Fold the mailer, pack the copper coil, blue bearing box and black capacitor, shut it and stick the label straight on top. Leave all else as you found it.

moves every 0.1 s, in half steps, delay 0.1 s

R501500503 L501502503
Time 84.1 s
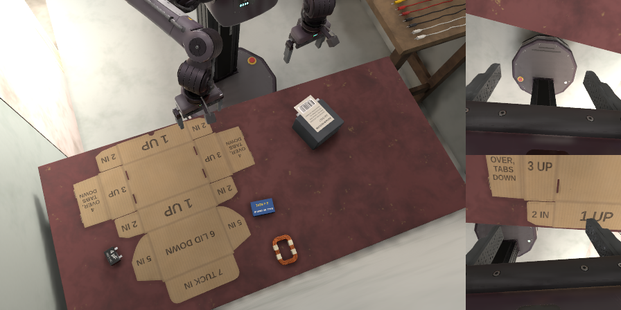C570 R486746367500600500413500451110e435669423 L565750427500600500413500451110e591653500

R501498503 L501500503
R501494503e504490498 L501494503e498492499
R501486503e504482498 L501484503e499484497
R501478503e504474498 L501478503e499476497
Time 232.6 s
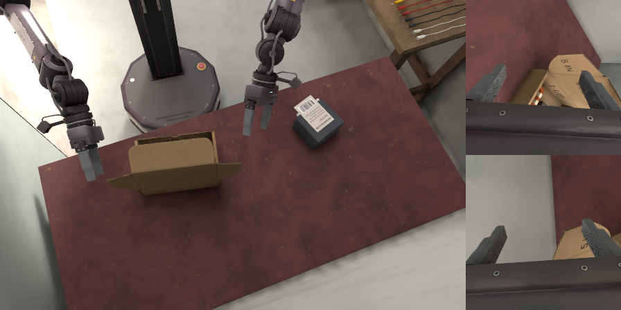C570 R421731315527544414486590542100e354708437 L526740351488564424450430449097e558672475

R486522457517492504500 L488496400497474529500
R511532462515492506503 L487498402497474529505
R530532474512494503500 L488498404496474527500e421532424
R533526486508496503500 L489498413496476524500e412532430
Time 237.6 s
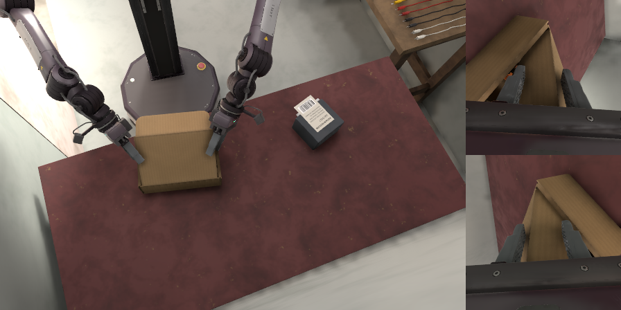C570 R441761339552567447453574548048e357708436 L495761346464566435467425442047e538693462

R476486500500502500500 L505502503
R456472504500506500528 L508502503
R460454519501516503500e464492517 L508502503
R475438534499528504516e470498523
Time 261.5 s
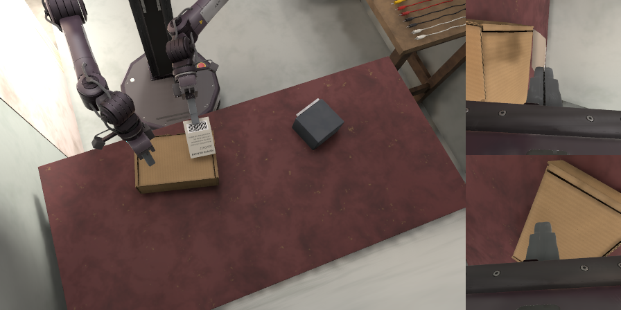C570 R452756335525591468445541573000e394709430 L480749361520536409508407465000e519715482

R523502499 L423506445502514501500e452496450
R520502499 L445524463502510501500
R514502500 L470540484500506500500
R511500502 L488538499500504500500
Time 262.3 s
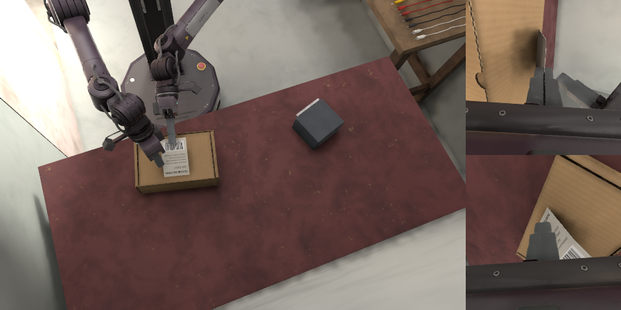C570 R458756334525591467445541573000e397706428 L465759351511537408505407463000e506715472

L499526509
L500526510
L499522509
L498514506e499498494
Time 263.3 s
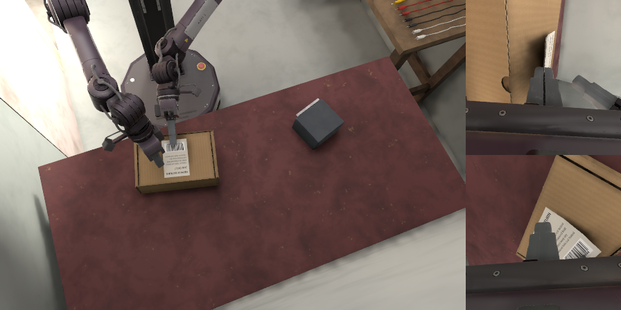C570 R458756334525591467445541573000e397706428 L465766353511538408505407463000e504716473

R503502502 L502502504
hold
R501500503
hold
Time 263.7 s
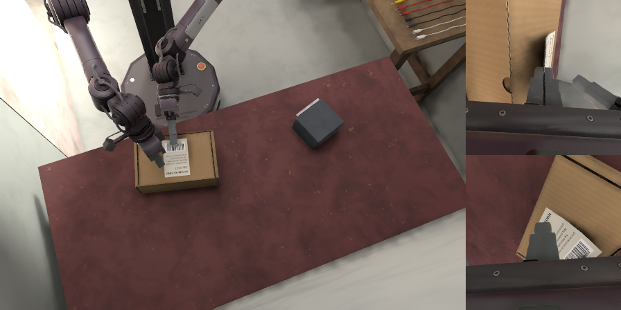C570 R458756334525591467445541573000e397706428 L465766354511538408505407463000e504716473

hold
R518520505
R537540506
R537552506
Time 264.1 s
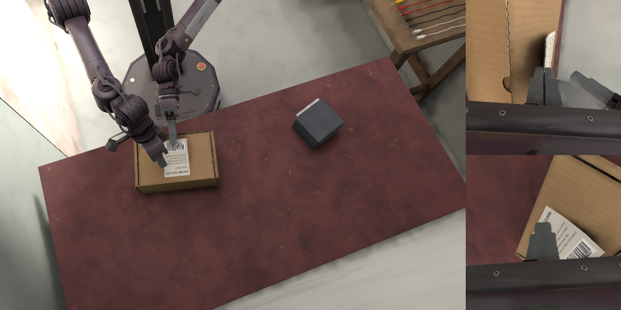C570 R461759334525591468445541573000e398706427 L465766354511538408505407463000e504716473

R525554505
R511540505
R502520504
R498512503
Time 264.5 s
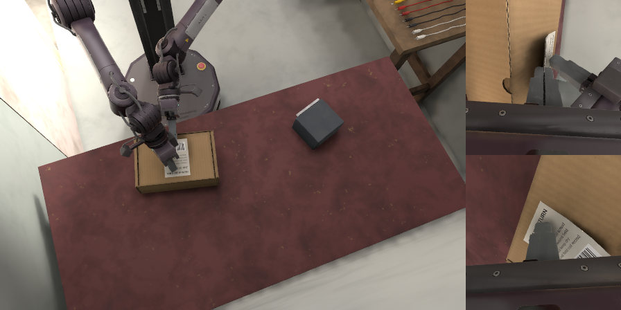C570 R466769334525591467445541573000e401703426 L465766353511538408505407463000e504716473

R499512504 L499500504500500500510
R499512504 L501500503500500500509
hold
hold
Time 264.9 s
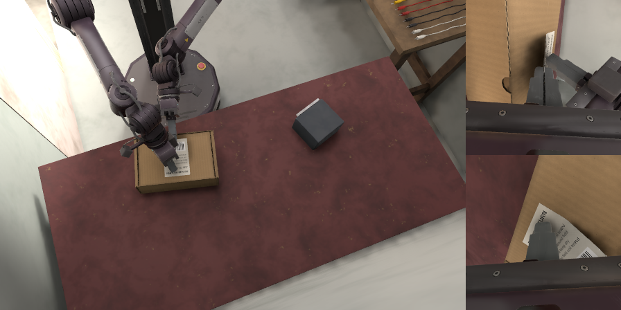C570 R466770334525591467445541573000e402703425 L465766353511537408504407463000e504716473

hold
hold
L498502506
L498498521
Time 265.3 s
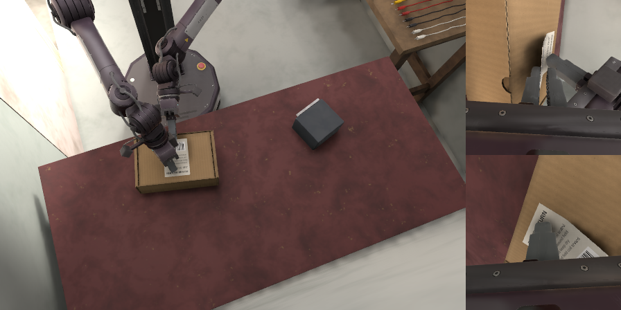C570 R466770334525591467445541573000e402703425 L465766354511537408505407463008e504716473

L495492535500500500505
L497488544
L495486547500500500512
L495482547e523502523
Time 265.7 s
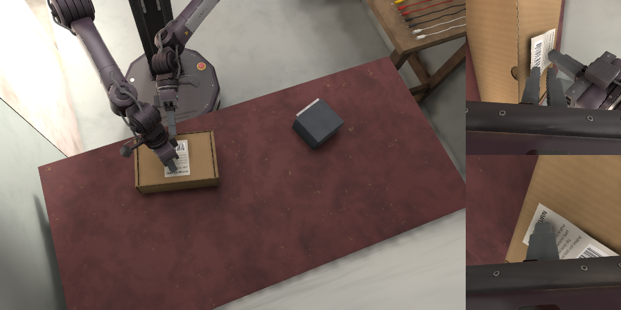C570 R466770334525591467445541573000e402703425 L464764361511538408505407463008e507717477

R499506504 L501478544499500502519e527498521
R500490507 L539468531500500500500e551492525
R498474513 L576458516503500499503e574482526
R497474529 L597460500507500500500e582472522
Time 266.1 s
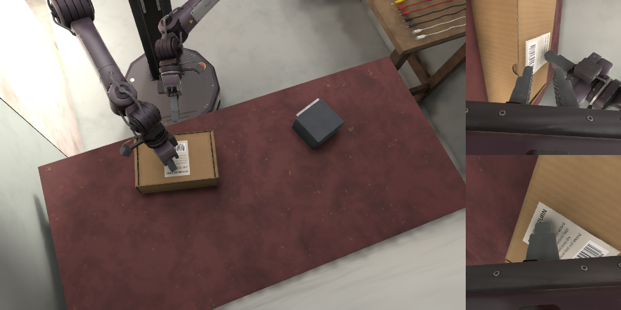C570 R466769335525591468445541573000e402703426 L469757369511538408505408462030e514717483

R497488544 L600468491511500502500e578464517
R494508542 L602474482516500501500e570462511
R493520532 L599480475521500502500e559464506
R496522517 L598482473522500503500e547468503
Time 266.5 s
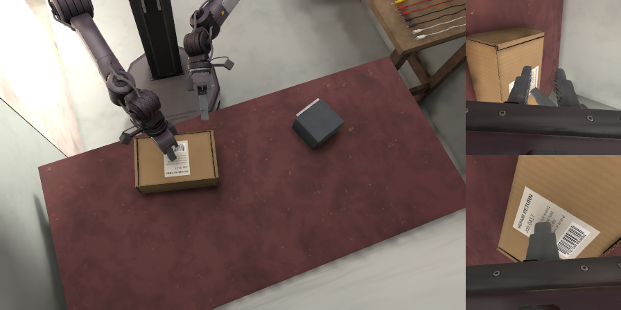C570 R465767343525591467445541573000e398709432 L492750366510548413506412453030e531710488

R498516503 L597482474522500503500e534474499
R499514502 L597482474521500502500e526478491
R498510503 L590484479521500502500e517482482
R498488506 L553490490
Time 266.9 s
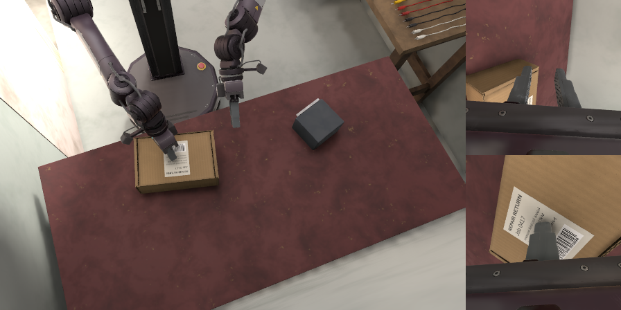C570 R465770344525591467445541573000e397710433 L514746360510561421508421439030e540703488

R497472512 L516498498504502501500
R494474527
R492490540e484516520 L495500504
R494510542
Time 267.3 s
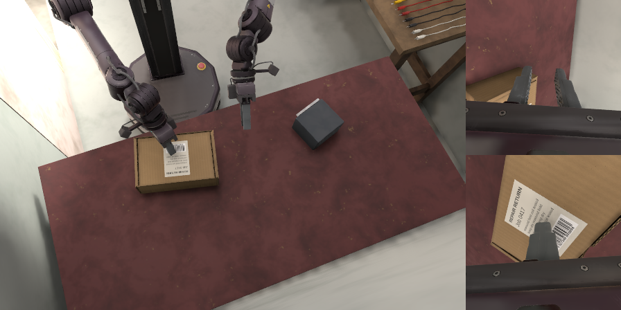C570 R464766348525591467445541573000e396712436 L519745359509564424508423436030e541702487

R494520530
R499522516
R498516503
R497514501
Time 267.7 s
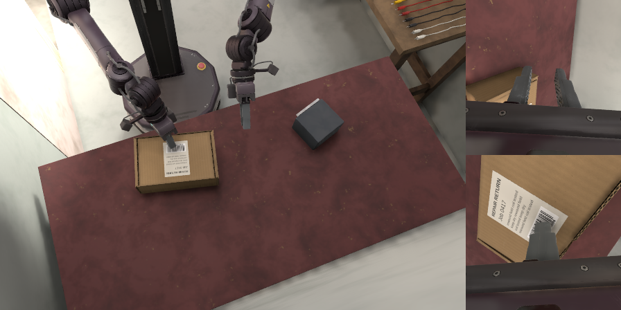C570 R464769353525591467445541573000e392715440 L519745359509564424508423436030e541702487

R498512503
R498508503
hold
hold
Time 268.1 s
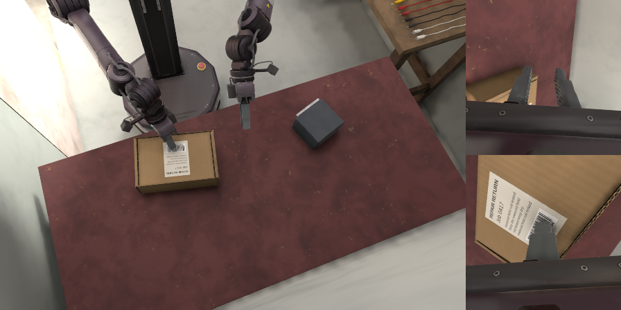C570 R464771353525591467445541573000e392715440 L519745359509564424508423436030e541702487

hold
hold
L497500501
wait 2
R494482505
R488456511502500501510
R472438517500500500509 L496500502
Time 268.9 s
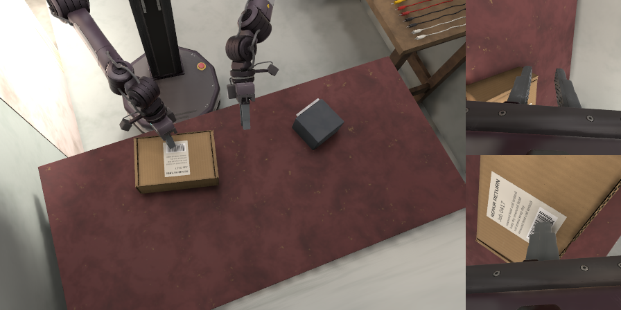C570 R463768354525591467445541573000e392715441 L519745359509564424508423436030e541702487

R450436524500500500519
R434444530
R425454531500500500530
R423458532
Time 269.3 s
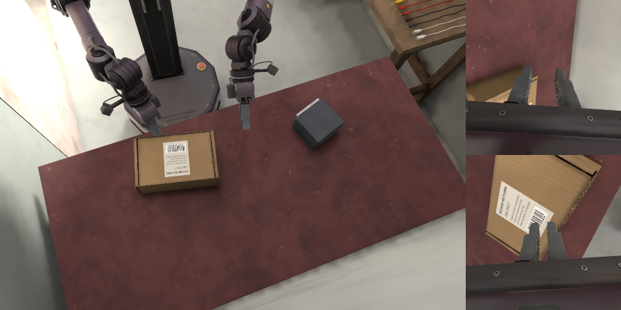C570 R452754359525591467445541573008e390718449 L519745359509564424508423436030e541702487

R426462530
R455478520
R484494509
R497502501
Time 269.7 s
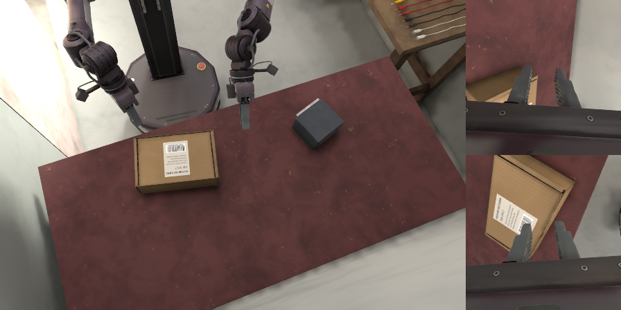C570 R440747364525591467445541573030e393721460 L518745359509564424508423436030e541702487

hold
hold
hold
hold
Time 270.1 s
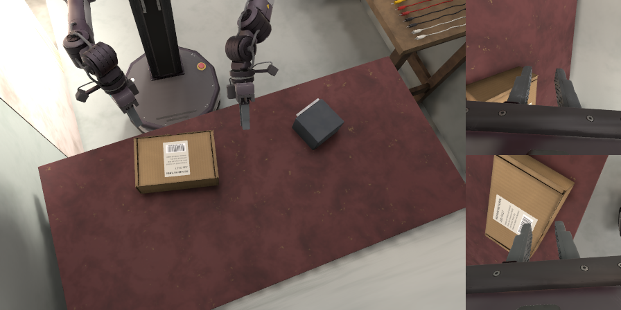C570 R440748364524591467445541573030e393721460 L519745359509564424508423436030e541702487

hold
hold
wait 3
R494502501
hold
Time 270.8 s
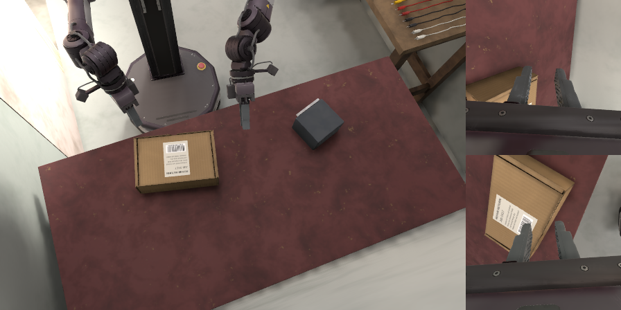C570 R440748364524591467445541573030e393721460 L519745359509564424508423436030e541702487

hold
hold
hold
hold
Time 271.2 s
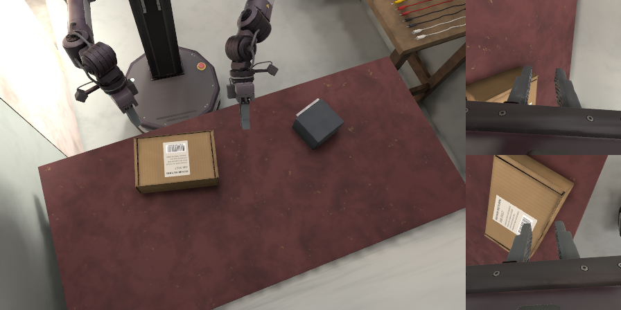C570 R439748364524591467445541573030e393721460 L519745359509564424508423436030e541702487

hold
hold
hold
hold
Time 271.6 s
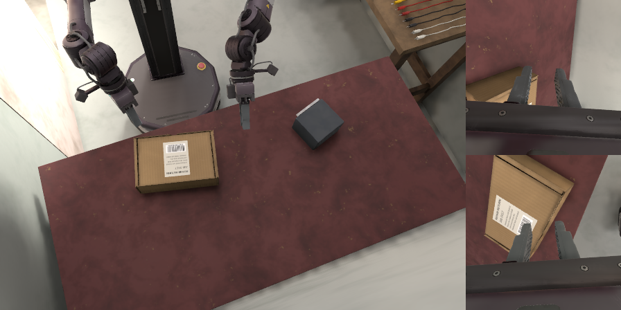C570 R439748364524591467445541573030e393721460 L519745359509564424508423436030e541702487

done
